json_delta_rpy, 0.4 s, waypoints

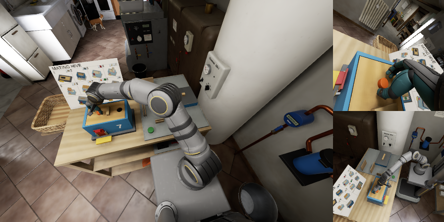R 465 430 166, 0 -1 -100, 62 79 0, 41, tips 13 14 104, 17 68 105, 3 67 105. Base. Camera 10 143 696, 56 -14 -82, -24 -97 0

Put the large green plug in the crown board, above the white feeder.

{"arm": {"position": {"x": -17.3, "y": -41.9, "z": 50.2}, "rotation": {"roll": 0.0, "pitch": 0.0, "yaw": 2.6}, "grip": 0.47, "thumb": {"thumb_x": 0.0, "thumb_y": 0.2, "thumb_z": -0.2}, "index": {"index_x": 0.0, "index_y": -3.5, "index_z": -0.2}, "middle": {"middle_x": 0.0, "middle_y": -2.0, "middle_z": 0.0}}}
